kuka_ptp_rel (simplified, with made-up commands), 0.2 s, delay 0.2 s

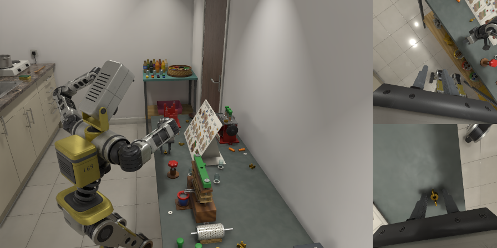R joints 93 -9 -120 50 -67 70 5, 516 50 15, 0 0 -100, -75 66 0, 38. L joints 128 72 -76 128 -63 111 -117, 295 270 332, 30 0 -95, 0 -100 0, 35. Torso joints 356. Base. Camera -509 -993 911, 69 58 -43, 65 -76 2

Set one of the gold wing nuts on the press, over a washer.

R: PTP_REL {A1 0.03, A2 -0.02, A3 0.03, A4 -0.03, A5 0.04, A6 0.10, A7 -0.01}
R: GRIP(32.8)
